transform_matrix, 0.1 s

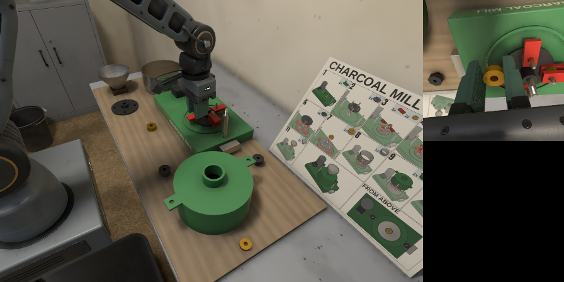R 483 67 143, 0 0 -100, -10 99 0, 24. Base. Camera 243 -420 521, 37 64 -67, 87 -50 1
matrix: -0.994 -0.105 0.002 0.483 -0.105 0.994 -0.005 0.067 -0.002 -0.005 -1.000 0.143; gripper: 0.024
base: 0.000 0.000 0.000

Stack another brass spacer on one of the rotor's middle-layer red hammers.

matrix: -0.999 -0.049 0.008 0.499 -0.049 0.999 0.000 0.112 -0.008 0.000 -1.000 0.140; gripper: 0.000
